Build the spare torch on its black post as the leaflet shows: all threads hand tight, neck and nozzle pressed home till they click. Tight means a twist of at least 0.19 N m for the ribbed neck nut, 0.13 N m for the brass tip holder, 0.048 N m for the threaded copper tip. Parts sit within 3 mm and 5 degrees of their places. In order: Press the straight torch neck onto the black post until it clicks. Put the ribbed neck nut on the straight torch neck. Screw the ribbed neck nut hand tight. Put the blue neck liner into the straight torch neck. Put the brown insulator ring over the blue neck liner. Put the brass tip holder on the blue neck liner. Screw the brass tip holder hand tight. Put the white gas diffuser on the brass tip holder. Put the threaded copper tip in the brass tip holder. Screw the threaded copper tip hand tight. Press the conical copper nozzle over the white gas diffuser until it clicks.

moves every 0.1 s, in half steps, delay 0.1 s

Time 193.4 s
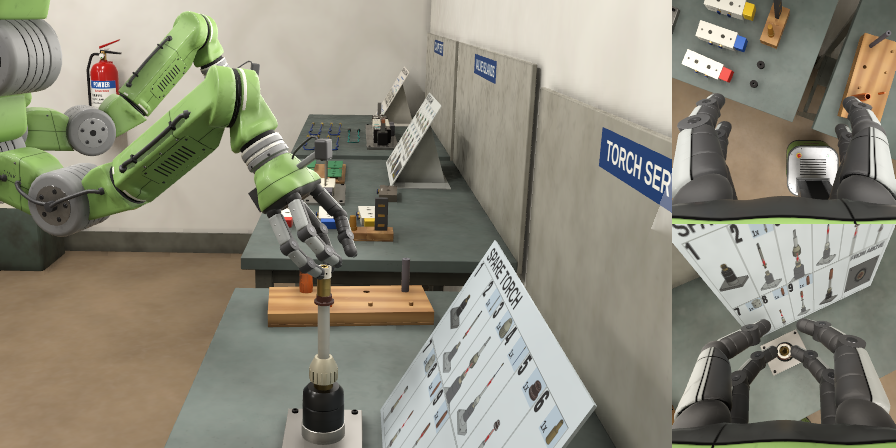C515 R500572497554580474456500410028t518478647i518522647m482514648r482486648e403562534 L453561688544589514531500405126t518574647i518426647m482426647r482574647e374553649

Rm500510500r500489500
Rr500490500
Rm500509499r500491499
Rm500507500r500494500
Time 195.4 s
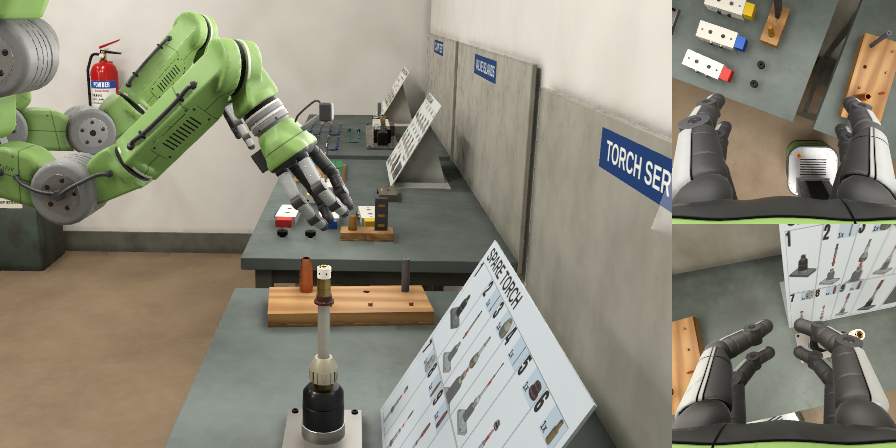C515 R500564531558580488482499402023t518481647i518519647m482519647r482480647e402559540 L453561689544589514531500405126t518574647i518426647m482426647r482574647e374553649

R501524628502476499500
R500530626503476501500
R500536624501476502500
R500544624501478502500
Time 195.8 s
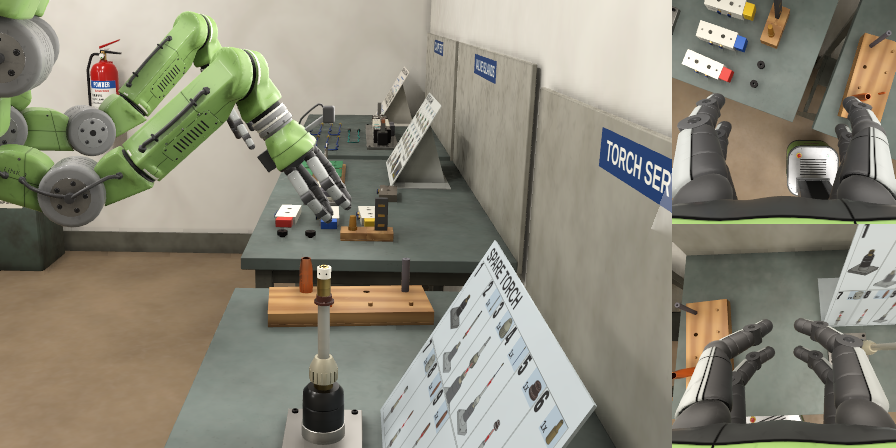C515 R501569557559580498498499400023t518480647i518519647m482519647r482480647e401561545 L453561689544589514531500405126t518574647i518426647m482426647r482574647e374553649

R500550620502478499500
R501556617502478499500
R500564611502476499500
R502574606502478499500
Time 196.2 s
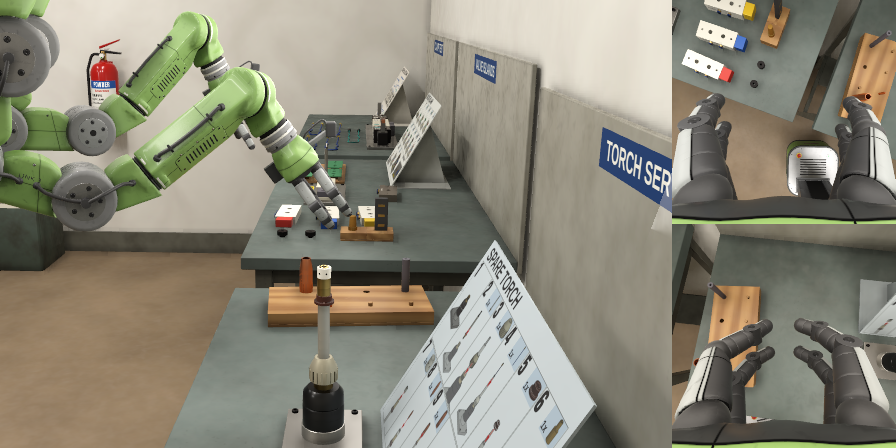C515 R501579582558581507513499401023t518480647i518519647m482519647r482480647e402565550 L453561689544589514531500405126t518574647i518426647m482426647r482574647e374553649

R501586595502478499500
R501594586503480501500
R500600569503482501500
R500600551502484499500
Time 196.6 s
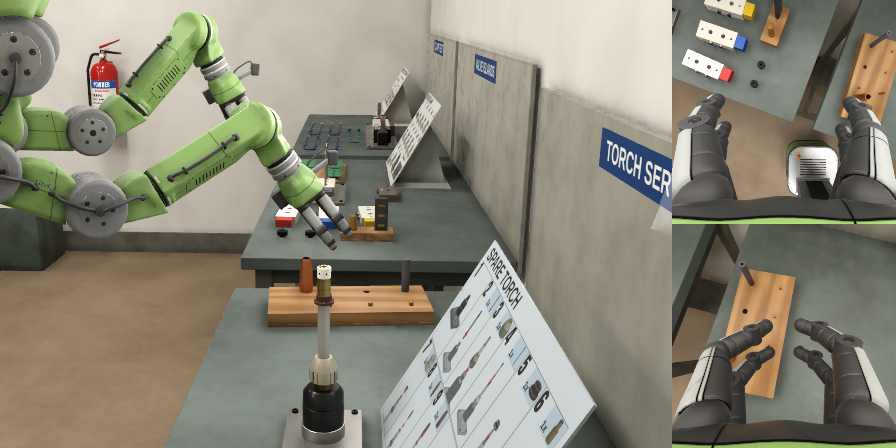C515 R501596602556581515528499404023t518480647i518519647m482519647r482480647e404569555 L453561689544589514531500405126t518574647i518426647m482426647r482574647e374553649

R497590530502488499500
R499574516502492499500
R500552504502494499500
R500532500
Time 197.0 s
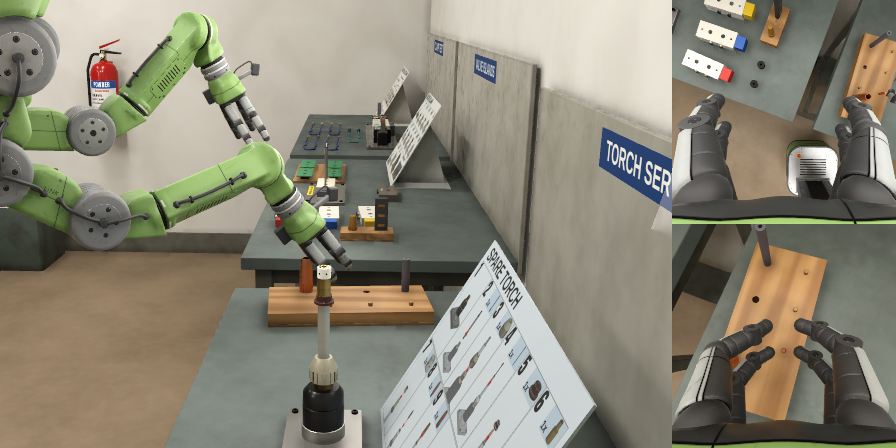C515 R501614611554582520536499407023t518480647i518519647m482519647r482480647e404574556 L453561689544589514531500405126t518574647i518426647m482426647r482574647e374553649

R498516496
R499504498502500499500
hold
hold
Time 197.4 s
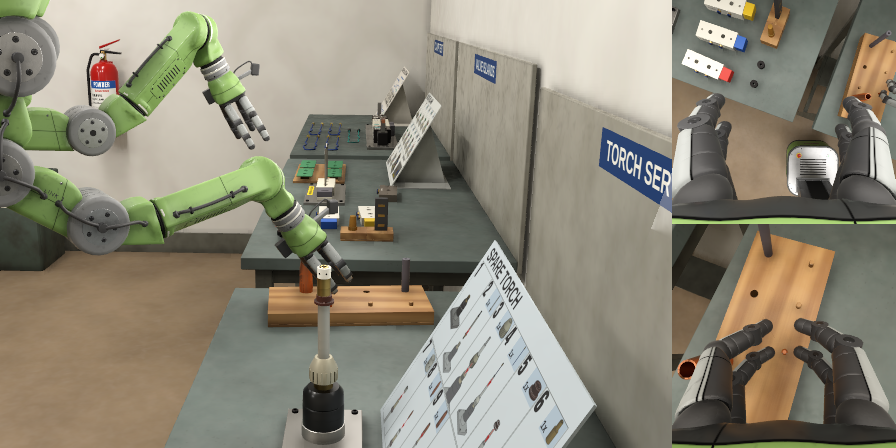C515 R501619611554581521537499407023t518480647i518519647m482519647r482480647e403576555 L453561689544589514531500405126t518574647i518426647m482426647r482574647e374553649

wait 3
R498500496
hold
R499498498
hold
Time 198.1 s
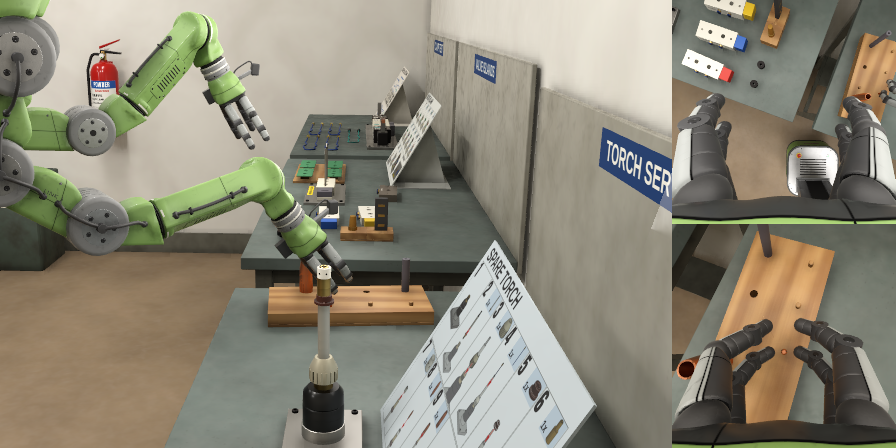C515 R501619611554581522537500407023t518480647i518519647m482519647r482480647e403576555 L453561689544589514531500405126t518574647i518426647m482426647r482574647e374553649

hold
R499506498
R499516498
R497526499
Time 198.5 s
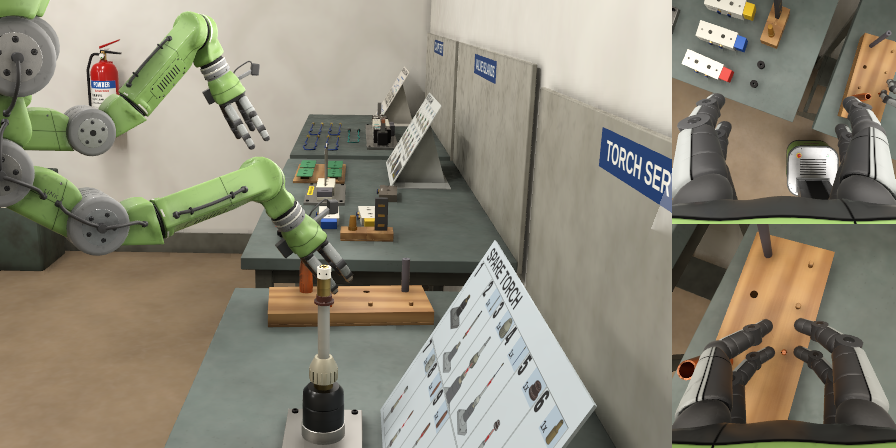C515 R502619611554581522537500407023t518480647i518519647m482519647r482480647e403576555 L453561689544589514531500405126t518574647i518426647m482426647r482574647e374553649

R498530501
R498526501
R499518498
R499506498
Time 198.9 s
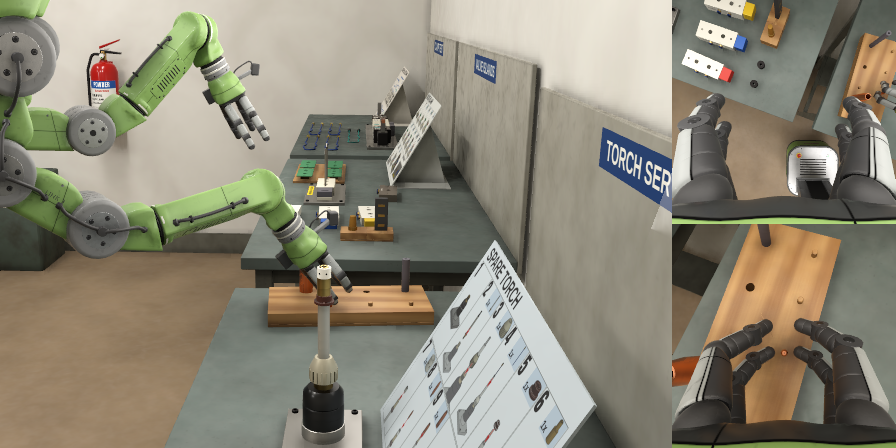C515 R502625611554581521537500407023t518480647i518519647m482519647r482480647e403577555 L453561689544589514531500405126t518574647i518426647m482426647r482574647e374553649

hold
hold
Rm500487497r500514497
hold
Rm500487497r500514497
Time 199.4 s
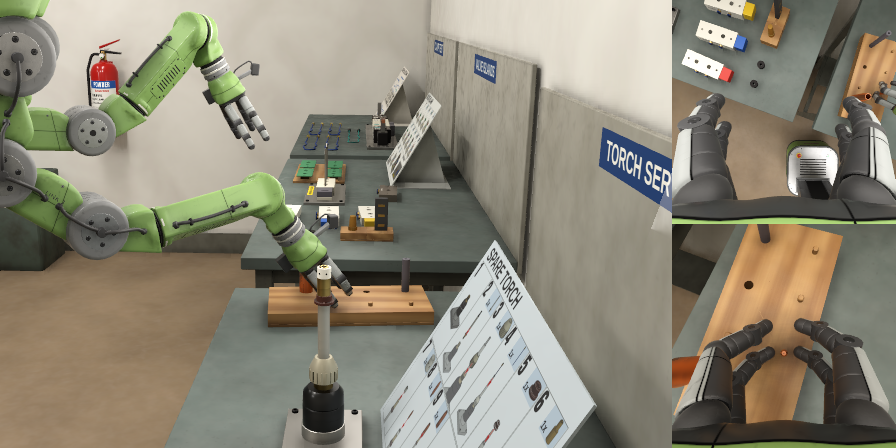C515 R502626611554581522537500407023t518480647i518519647m482518646r482482647e403578555 L453561689544589514531500405126t518574647i518426647m482426647r482574647e374553649

Rm500489497r500511497
Rm500487496r500514495
hold
hold
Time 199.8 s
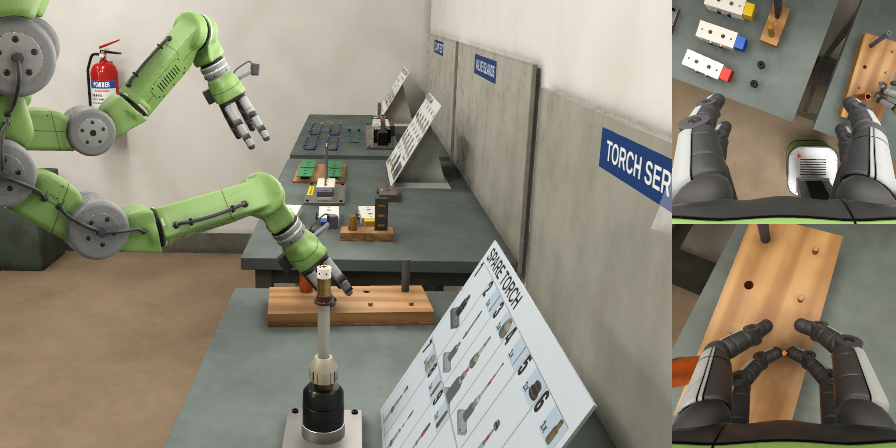C515 R502626611554581522537500407023t518480647i518519647m482511646r482490646e403577555 L453561689544589514531500405126t518574647i518426647m482426647r482574647e374553649

hold
hold
R499486498
R498470496
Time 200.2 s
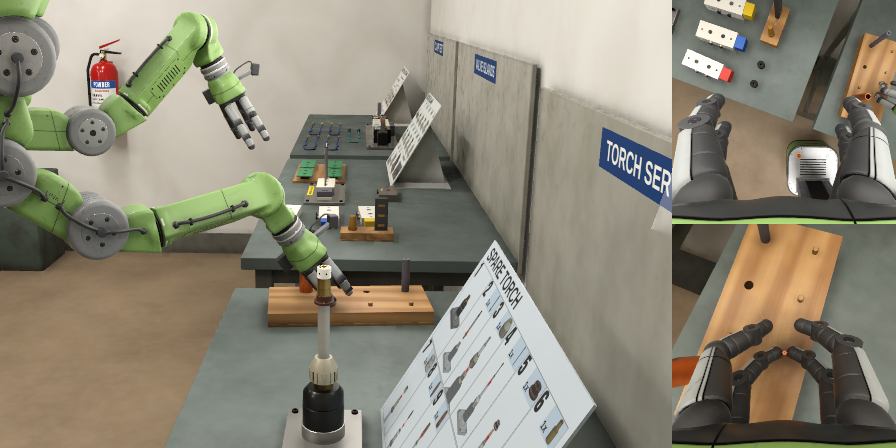C515 R502626611554581522537500407023t518480647i518519647m482511646r482490646e403577555 L453561689544589514531500405126t518574647i518426647m482426647r482574647e374553649

R499440489
R499418479500502500500
R497402457500506500500
R497396437500506500500
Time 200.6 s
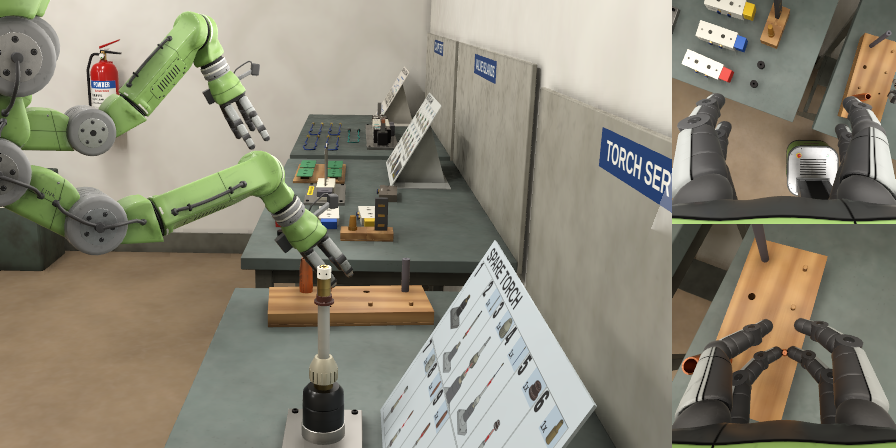C515 R502613608555581521537500407023t518480647i518519647m482511646r482490646e403575555 L453561689544589514531500405126t518574647i518426647m482426647r482574647e374553649

R498400417500506500500
R499408405500506500500
R497420397498508501500
R497426393498508501500
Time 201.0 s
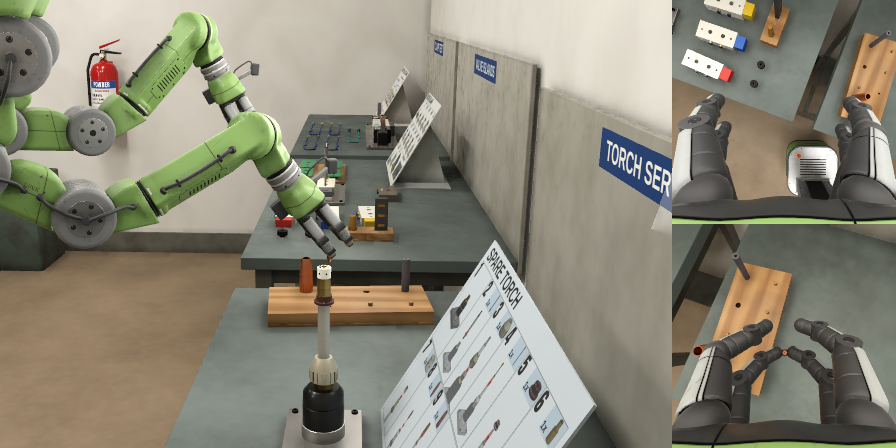C515 R501594591556581519533500405023t518480647i518519647m482511646r482490646e401571550 L453561689544589514531500405126t518574647i518426647m482426647r482574647e374553649

R498432388498506501500
R498436384498506501500
R499442381498508501500
R498448379500508500500
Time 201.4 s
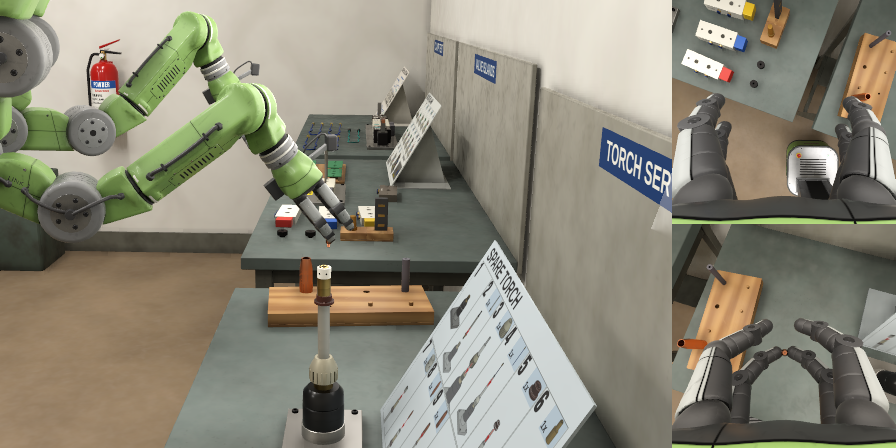C515 R501580568556581517528500404023t518480647i518519647m482511646r482490646e399567545 L453561689544589514531500405126t518574647i518426647m482426647r482574647e374553649

R497452377500508500500
R496454376498508501500
R498456375498508501500
R498460375498508501500
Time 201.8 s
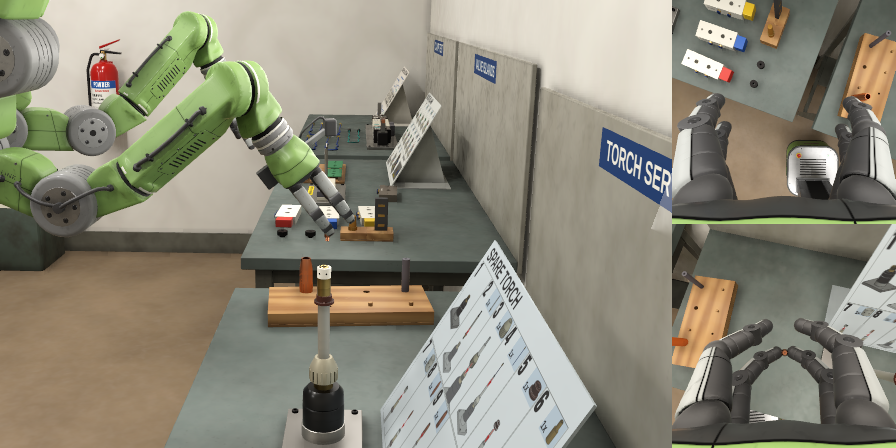C515 R501571544557581514524500403023t518480647i518519647m482511646r482490646e401564540 L453561689544589514531500405126t518574647i518426647m482426647r482574647e374553649

R497466373498508501500
R497472373498508501500
R497476377500508500500
R497482386500508500500
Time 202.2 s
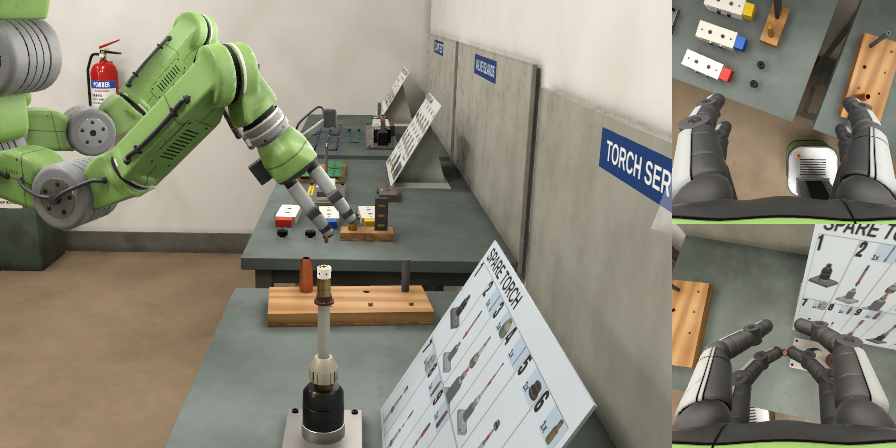C515 R501564518557581511519500402023t518480647i518519647m482511646r482490646e405559533 L453561689544589514531500405126t518574647i518426647m482426647r482574647e374553649

R497490406498508501500
R496500427498508501500
R495506453
R497510475499504498500
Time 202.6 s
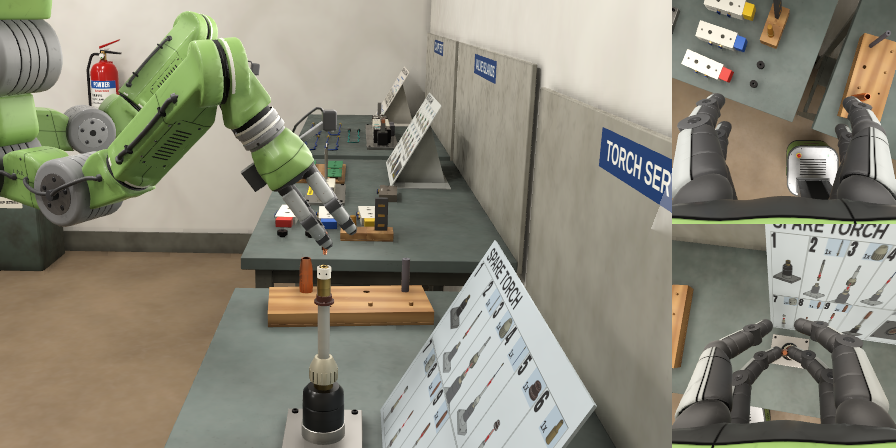C515 R501563500557581509514501401023t518480647i518519647m482511646r482490646e409556526 L453561688544589514531500405126t518574647i518426647m482426647r482574647e374553649

R497506490
hold
hold
hold
hold
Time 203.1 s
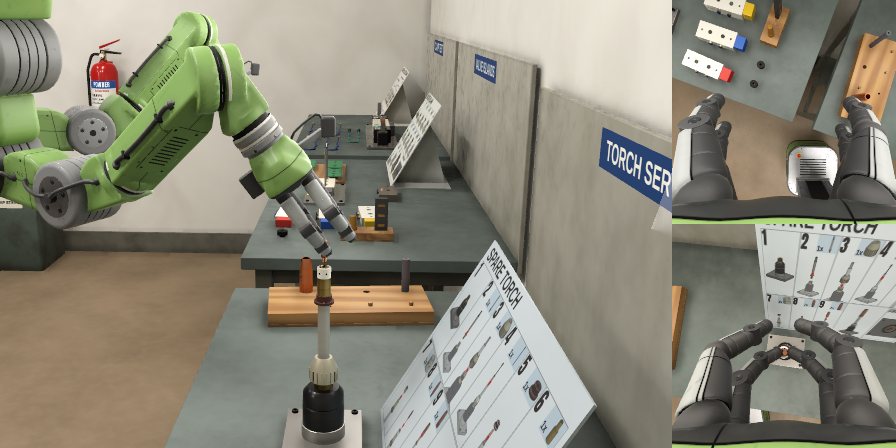C515 R501565498558581508513500401023t518480647i518519647m482511646r482490646e409556525 L453561688544589514531500405126t518574647i518426647m482426647r482574647e374553649

hold
R497498504
hold
R496498502
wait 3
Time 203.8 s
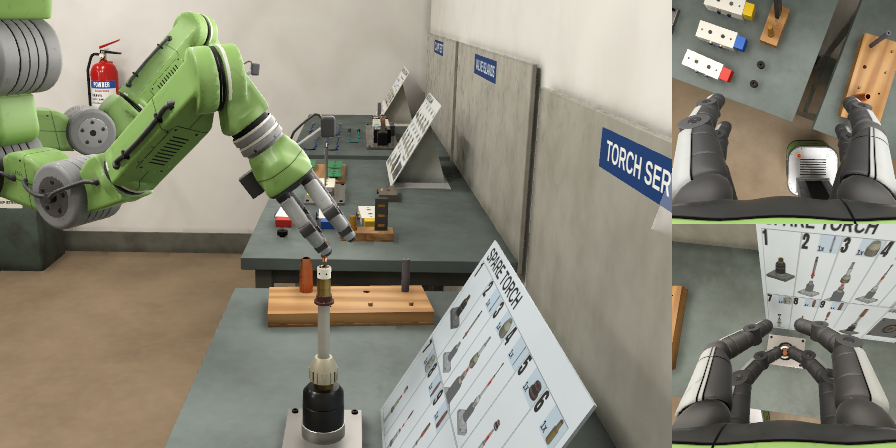C515 R501565498558581508513500401023t518480647i518519647m482511646r482490646e409557525 L453561688544589514531500405126t518574647i518426647m482426647r482574647e374553649

R498502501
R498506501
R498508501
R498508501498500501500
R498508501
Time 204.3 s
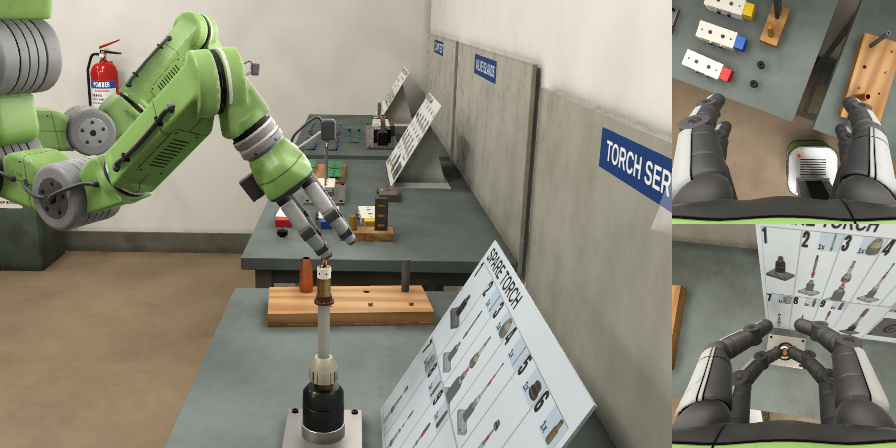C515 R501566498558581508513500401023t518480647i518519647m482511646r482490646e408557526 L453561688544589514531500405126t518574647i518426647m482426647r482574647e374553649

R498508501
hold
hold
hold
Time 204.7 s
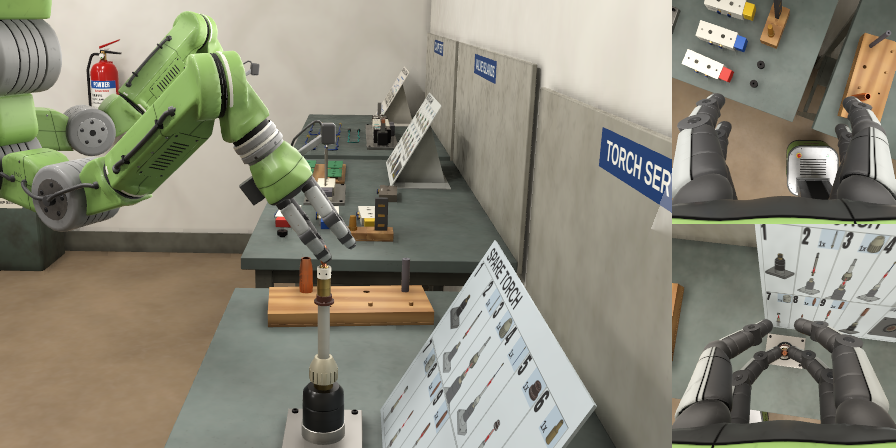C515 R501567498558581507513499401023t518480647i518519647m482511646r482490646e408558526 L453561689544589514531500405126t518574647i518426647m482426647r482574647e374553649

hold
R497504499502518499500
R497504499502536499500
R499504498500554500500
R499504498500566500500
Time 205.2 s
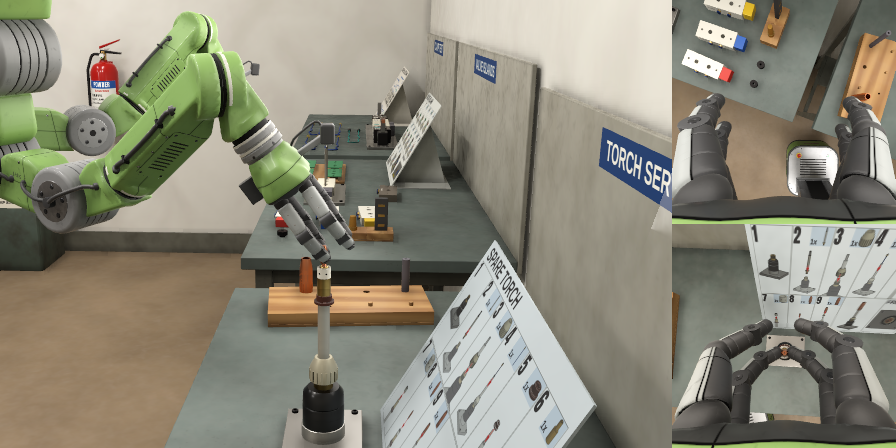C515 R501567498559581501501500400023t518480647i518519647m482511646r482490646e407559527 L453561688544589514531500405126t518574647i518426647m482426647r482574647e374553649

R496504497500572500500
R496504497500572500500
R496504497500572500500
R496504497500574500500
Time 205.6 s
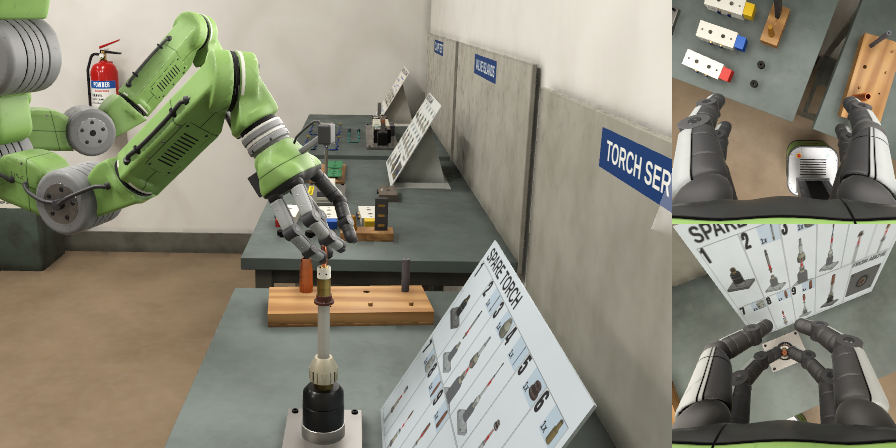C515 R500567496552581474456500410023t518480647i518519647m482511646r482490646e408560532 L453561689544589514531500405126t518574647i518426647m482426647r482574647e374553649

R496504497500574500500
R497504499500572500500
R496504500500572500500
R495504498500570500500
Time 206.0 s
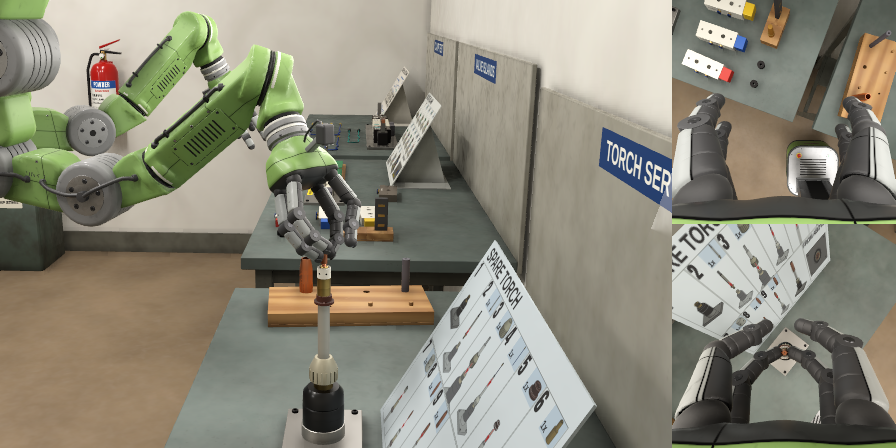C515 R499567495533581452418500443023t518480647i518519647m482511646r482490646e414557536 L453561689544589514531500405126t518574647i518426647m482426647r482574647e374553649

R496504500500558500500
R496504500500542500500
R496504500500524500500
hold
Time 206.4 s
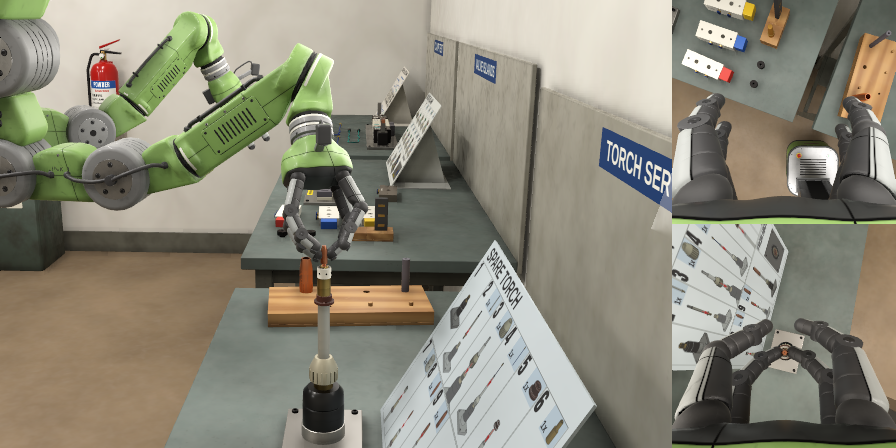C515 R498567495512581443402500480023t518480647i518519647m482511646r482490646e422552537 L453561689544589514531500405126t518574647i518426647m482426647r482574647e374553649

hold
Rm500507500r500494500
Rm500508499r500492499
R498502501
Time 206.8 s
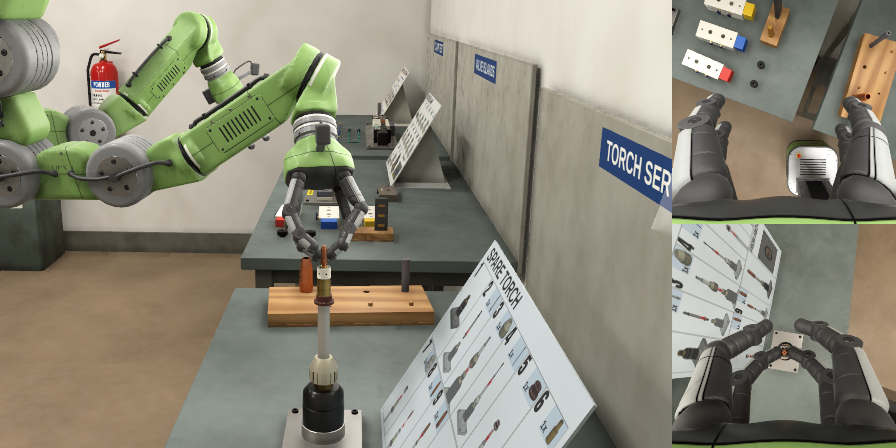C515 R498567495510581442401501484023t518480647i518519647m482511646r482490646e423551537 L453561689544589514531500405126t518574647i518426647m482426647r482574647e374553649

Rm500509499r500491499
Rm500504501r500494501
Rm500502501r500497501
Rm500499501
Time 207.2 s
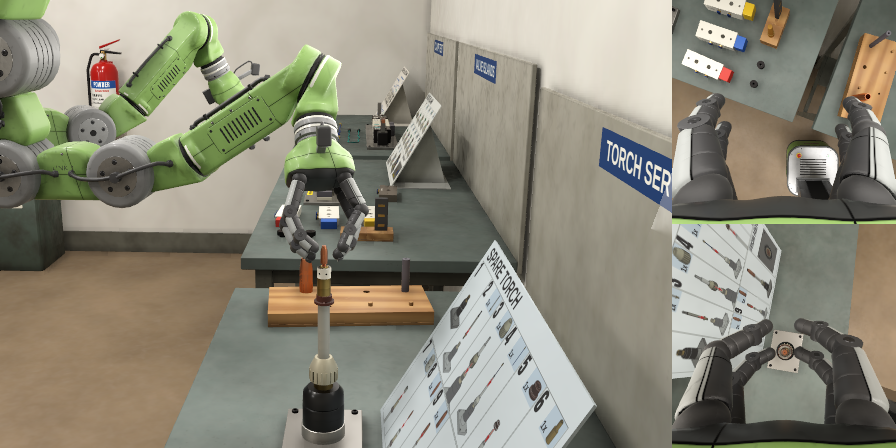C515 R498568495510581442401500484023t518480647i518519647m482520645r482480645e423551537 L453561689544589514531500405126t518574647i518426647m482426647r482574647e374553649

Rr500501501
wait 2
R498500501500488500500t500501500i500497499m500499500r500502500
R499500498504474503500t500505498i500492497m500494498r500507498
R500500496519456507500t500501500i500499500m500499500r500501500
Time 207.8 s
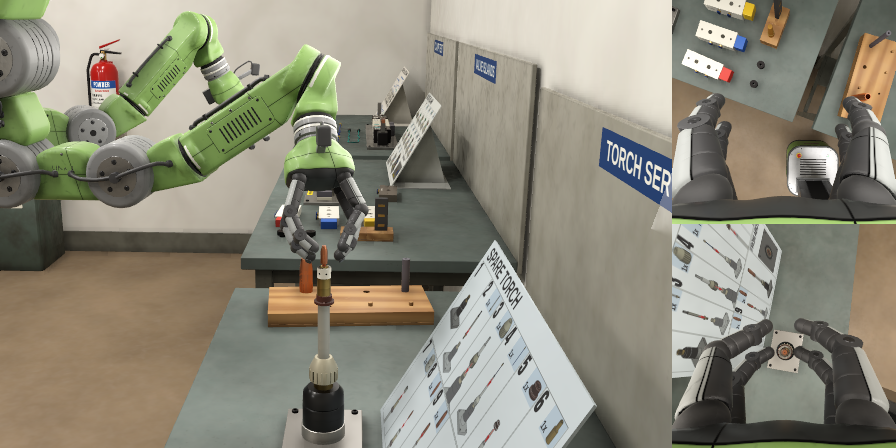C515 R498568495511581443402500481023t518480647i518519647m482519646r482480647e423552537 L453561689544589514531500405126t518574647i518426647m482426647r482574647e374553649

R504500494536442514500
R505500493541430520500
R508502494539424526500e524460453
R510504497539424535500i500501500
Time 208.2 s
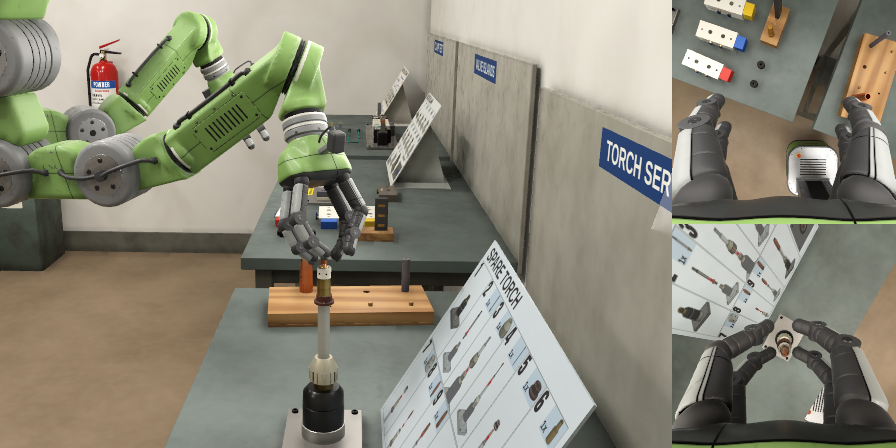C515 R500568495521592466416499446020t518482646i518517647m482518646r482482646e421549532 L453561689544589514531500405126t518574647i518426647m482426647r482574647e374553649

R512504501538428542500
R509502505528436535500
R505498506516442524500
R498498505507456510500
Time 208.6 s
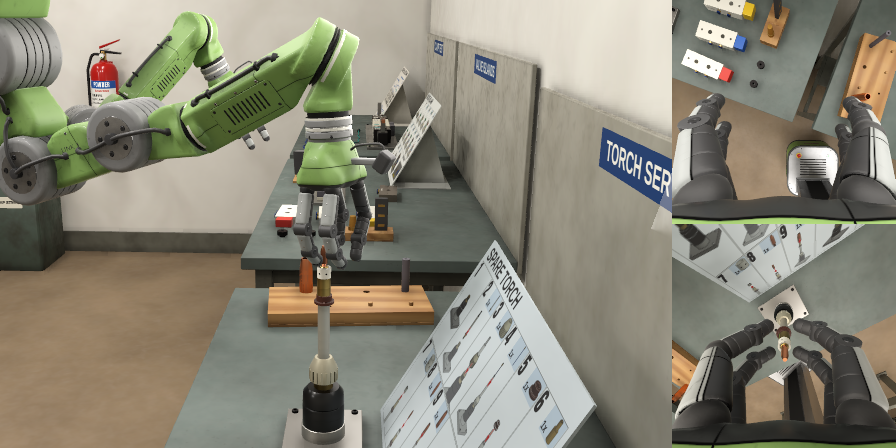C515 R502570495505600497453499412021t518482647i518518647m482518646r482481647e431534523 L453561688544589514531500405126t518574647i518426647m482426647r482574647e374553649

R495496504502470504500
R495498503500486500500
hold
hold
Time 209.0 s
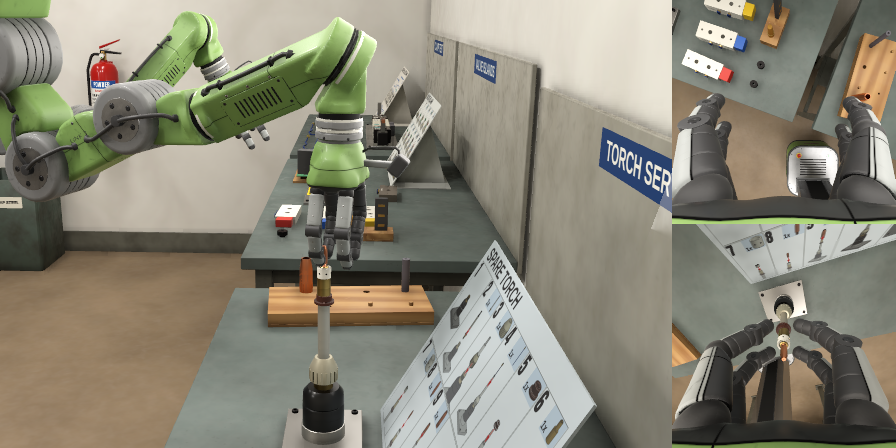C515 R502570496499600500475500403021t518482647i518518647m482518646r482481647e433529522 L453561688544589514531500405126t518574647i518426647m482426647r482574647e374553649

hold
R498498501t500504500i500496500m500485496r500515495
hold
Rm500485495r500515495
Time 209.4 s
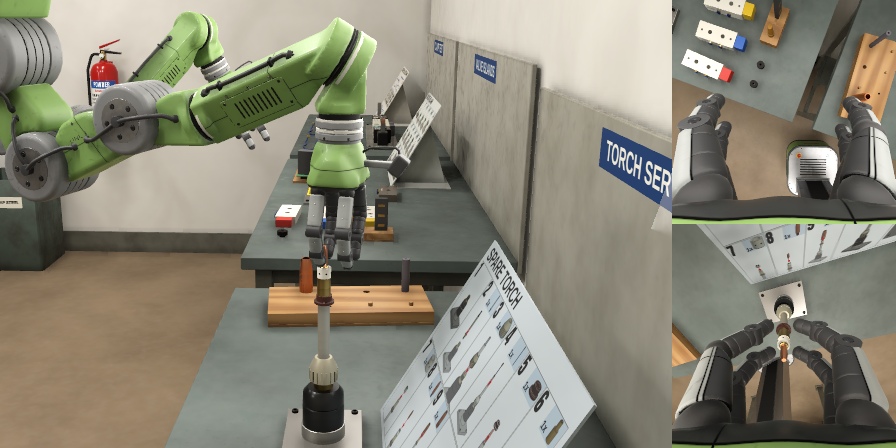C515 R502570496500600500475500403020t518482647i518518647m482516646r482483646e433529522 L453561688544589514531500405126t518574647i518426647m482426647r482574647e374553649

Rm500485494r500514495
Rm500484493r500515494
hold
Rm500485493
Rr500515493
hold
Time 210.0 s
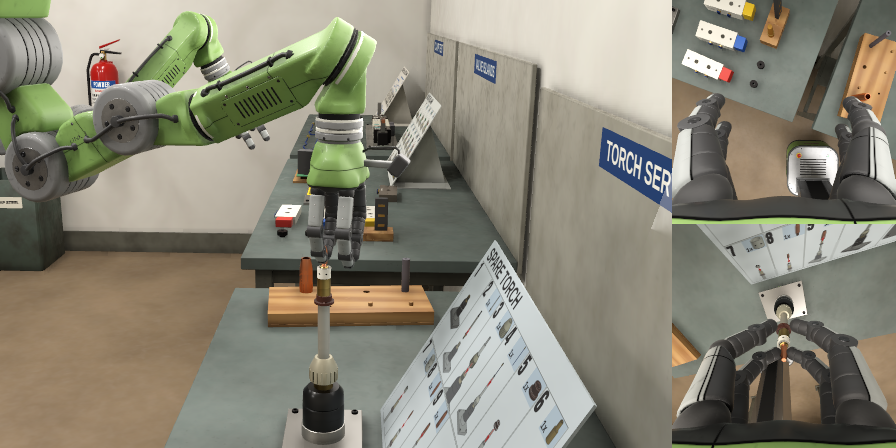C515 R502570496500600500475500403013t518486647i518514647m482510645r482489645e433529522 L453561688544589514531500405126t518574647i518426647m482426647r482574647e374553649

hold
R497498499500520500500
R496498495500544500500
R491498491500576500500
